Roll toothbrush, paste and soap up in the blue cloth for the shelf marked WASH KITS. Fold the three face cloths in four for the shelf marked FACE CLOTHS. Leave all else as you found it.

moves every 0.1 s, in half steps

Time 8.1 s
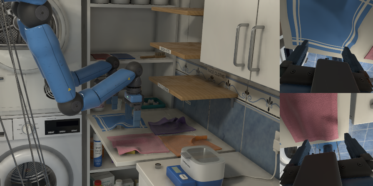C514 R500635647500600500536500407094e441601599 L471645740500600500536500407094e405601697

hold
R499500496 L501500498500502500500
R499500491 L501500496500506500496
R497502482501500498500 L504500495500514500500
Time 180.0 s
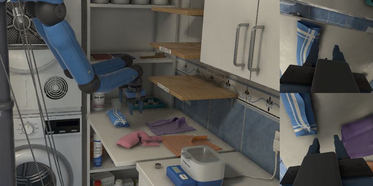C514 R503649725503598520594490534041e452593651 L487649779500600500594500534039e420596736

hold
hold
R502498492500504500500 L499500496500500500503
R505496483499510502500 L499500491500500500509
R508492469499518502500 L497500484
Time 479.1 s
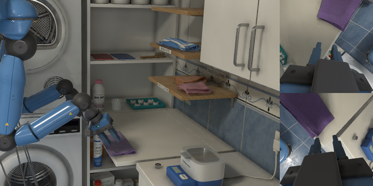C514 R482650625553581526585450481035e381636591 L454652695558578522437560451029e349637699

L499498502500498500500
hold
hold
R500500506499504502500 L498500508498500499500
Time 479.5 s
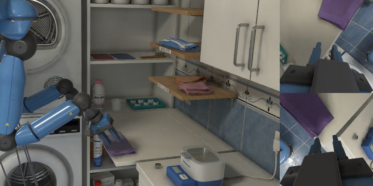C514 R482650624553581526585450480035e381636591 L454652695558578522438560450029e349637699

R502500515501508504500 L496498513496498501500
R502500526503514505500 L495494523494494500500
R502500534504518508503 L494490532492492500500
R502500540505522510500 L490490537490492499500
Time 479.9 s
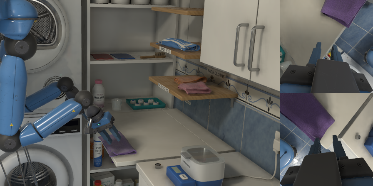C514 R483650630552582522584454471035e386637591 L453650700557579520439558445029e348637698

R501500544505524510500 L490492539488492498500
R498502546505526510500 L492492539488490498500
R498502547505526510504 L492492539488490498500
R497500549505524510500 L489494541488490498500
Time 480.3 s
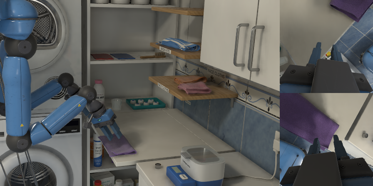C514 R483650640550585515580462453039e394638593 L452649708557581517444553436029e347637696

R494500551505524510500 L489496541490490499500
R494502551505524512500 L490496539490490499500
R494502551505524512500 L492496539488490498500
R493502550505524510500 L491498541490490499500
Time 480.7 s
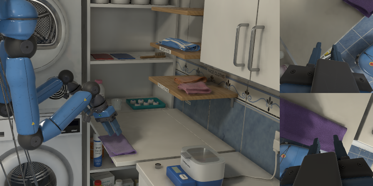C514 R482650649545588510573469440039e403638600 L450648716556581514449548429029e347637693

R490504551505524510500 L491500541491490501500
R489504553505524510500 L489500541491490501500
R489506555503524511500 L489500541489488501500
R488510557503526511500 L491502541491488501500
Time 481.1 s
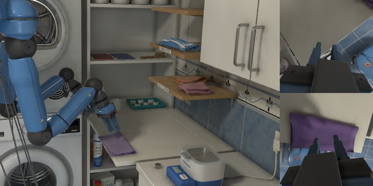C514 R480651661540591505563477426039e410636608 L448648725555583512455542421029e350637692

R488512559505526510500 L491502541491488501500
R486514558505524510500 L491502541492488500500
R485514560503524511500 L489504541492490500500
R484514558503522509500 L490504537491490501500
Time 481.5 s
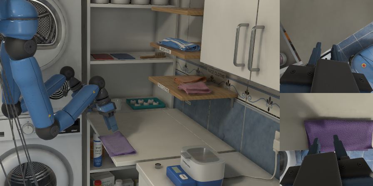C514 R477655676532595500546484413039e415633618 L445649735554584511462535414029e354638693

R486514552504520508500 L491502535493490502500
R490512539502516507500 L494502525496492501500
R492506527503510505500 L497502516496494501500
R496502511 L500500508
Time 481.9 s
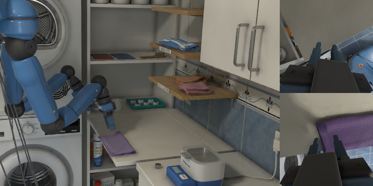C514 R475657685527596498536487408039e418631625 L444649741552585510467531411029e357638694

R499500504 L499500502
R500500500500500500500
hold
hold
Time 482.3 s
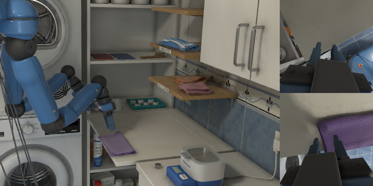C514 R475657685527596498536488407039e418630625 L444649742552585510468531410029e357638694

R500504500
R500510500
R499516502
R497522501
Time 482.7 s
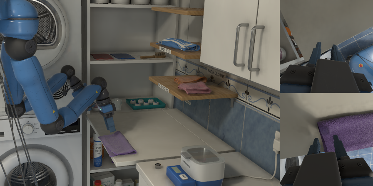C514 R475660686527596498536488407039e417631625 L444649742552585510468531410029e357638694

R497520501
R499512502
R500506500
R500502500
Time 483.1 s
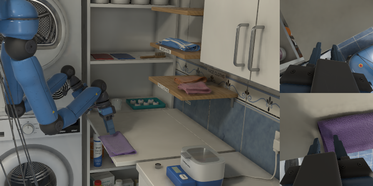C514 R475663686527596498536488407039e417631624 L444649742552585510468531410029e357638694

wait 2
R500500500
R500502500
R500506500
R500508500
R500510500
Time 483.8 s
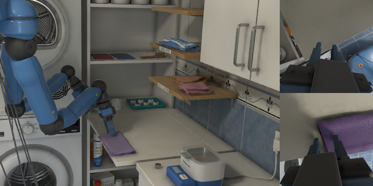C514 R475664686527596498536488407039e417631624 L444649742552585510468531410029e357638694

R500510500
R500510500
R500510500
R498508499
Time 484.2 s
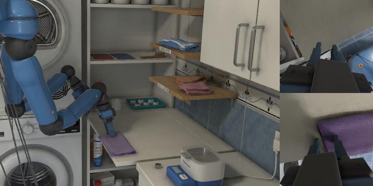C514 R475666686527596498536488407039e416631623 L444649742552585510468531410029e357638694

R498506499
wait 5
R500502500
hold
hold
R501502498500500500496
hold
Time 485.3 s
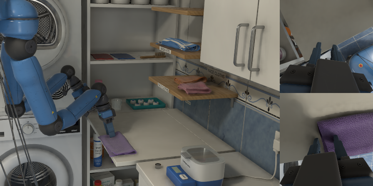C514 R475666686527596498536488407039e416631623 L444649742552585510468531410029e357638694

R501504498500502500491
R501504496
R502502494499500502487
R501504496
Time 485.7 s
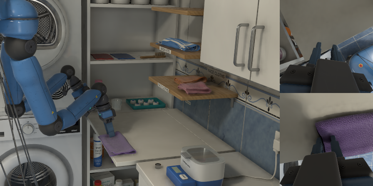C514 R475666685527596498535488407025e416631623 L444649742552585510468531410029e357638694

R503504497500500500494
R502504494
R502504494500500500495
R504504495
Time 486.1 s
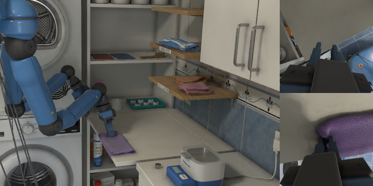C514 R475666684527596498535488407015e416632622 L444649742552585510468531410029e357638694

R504504495500500500495
R502504492
R502504494500500500497
R504504495
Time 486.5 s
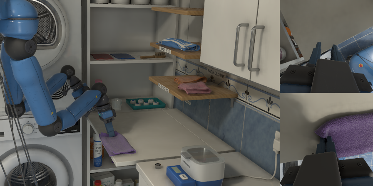C514 R475666684527596498535488407007e416632622 L444649742552585510468531410029e357638694

R504504493
R504504493
R504504493
R502504492
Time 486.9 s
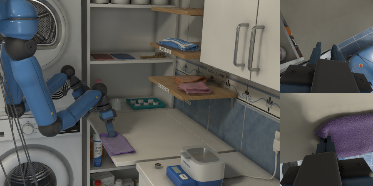C514 R476666683527596498535488407007e416632621 L444649742552585510468531410029e357638694

hold
hold
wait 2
R501498496
R502488494501500503500
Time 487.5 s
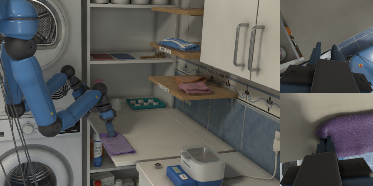C514 R476665682527596498536488407007e416632621 L444649742552585510468531410029e357638694

R504476493
R506468489502500501500
R506464487504500501500
R507462483508500502500
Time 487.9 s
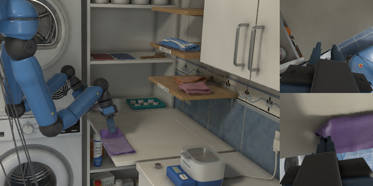C514 R477658680526597501536491407006e417632621 L444649742552585510468531410029e357638694

R509462480511500504500
R508466475513500506500
R509468471515500507500
R512472470517500507500
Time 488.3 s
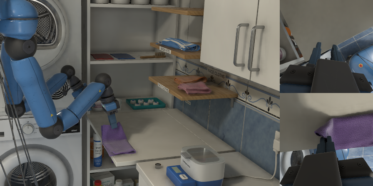C514 R479651674522597511536503407006e418633617 L444649742552585510468531410029e357638694

R512478468517500507500
R512484468518500508500
R513490466520500509500
R513490464522500509500
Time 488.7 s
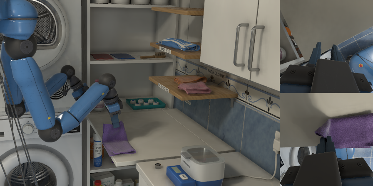C514 R482647666516595526535519408006e418634612 L444649742552585510468531410029e357638694

R514492462522502509500
R514494462522502509500
R513496464523500507500
R513500466522500509500
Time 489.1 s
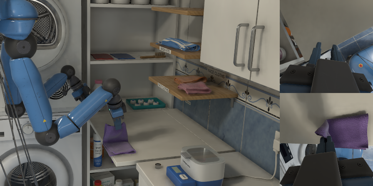C514 R484646659511591540533535412006e417635605 L444649742552585510468531410029e357638694

R513508466522500509500
R513514466522500509500
R512520468520500509500
R512524468520500509500
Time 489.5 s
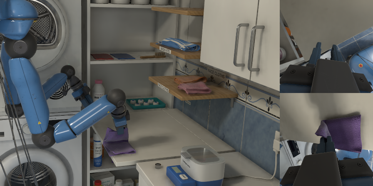C514 R487650651504582557530553421006e415636600 L444649742552585510468531410029e357638694

R512526470520500509500
R511524472520500509500
R508526473520500509500
R510528474521500507500
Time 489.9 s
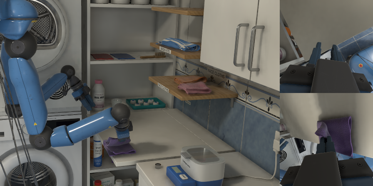C514 R489655646500573568527565429006e414636597 L444649742552585510468531410029e357638694

R509526478521500507500
R508524482517500507500
R505520485513500506500
R503514490507500504500
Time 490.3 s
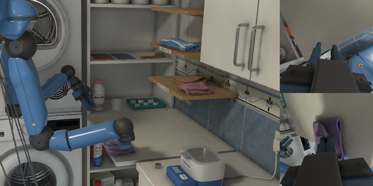C514 R491660641496563578523576440006e414636595 L444649742552585510468531410029e357638694

R501508496504500501500
hold
hold
hold
R497500495
